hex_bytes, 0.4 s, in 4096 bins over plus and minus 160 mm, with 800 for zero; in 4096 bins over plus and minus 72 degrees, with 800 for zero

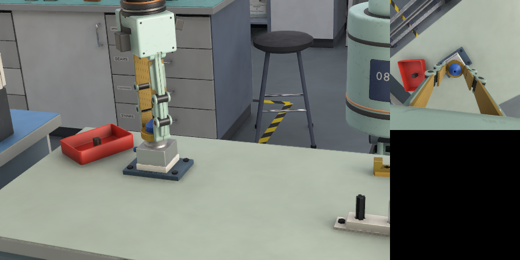R -118 502 1271, 0 100 0, 45 0 -89, 59. Camera 608, -2 38 92, 100 6 0

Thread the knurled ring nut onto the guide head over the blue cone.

8017FE83D7FE8007F1BB2
